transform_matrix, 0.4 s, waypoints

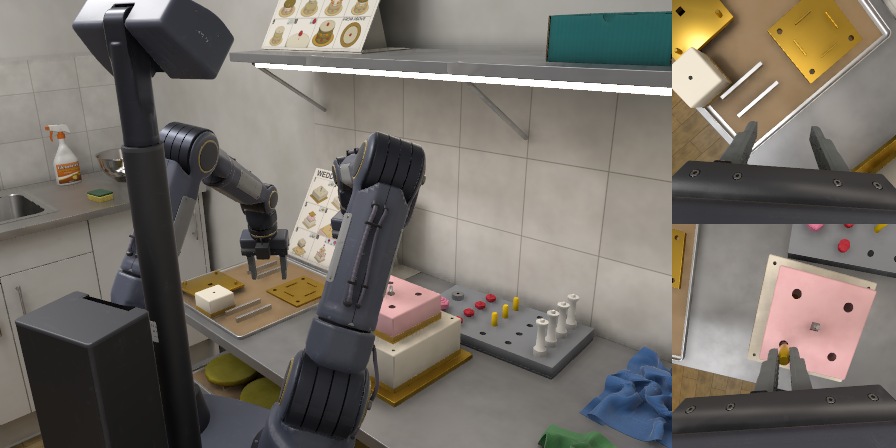R 500 -46 230, 17 0 -98, 0 -100 0, 12. L 545 241 141, 23 11 -97, 43 -90 0, 64. Base. Camera -573 -590 749, 82 47 -33, 48 -87 -3
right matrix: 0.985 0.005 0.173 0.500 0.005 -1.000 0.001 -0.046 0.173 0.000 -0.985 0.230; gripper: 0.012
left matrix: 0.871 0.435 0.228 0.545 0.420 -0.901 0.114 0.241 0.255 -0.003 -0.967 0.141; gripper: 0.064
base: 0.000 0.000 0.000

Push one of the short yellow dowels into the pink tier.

right matrix: 0.985 0.004 0.173 0.500 0.004 -1.000 0.001 -0.046 0.173 -0.001 -0.985 0.223; gripper: 0.000
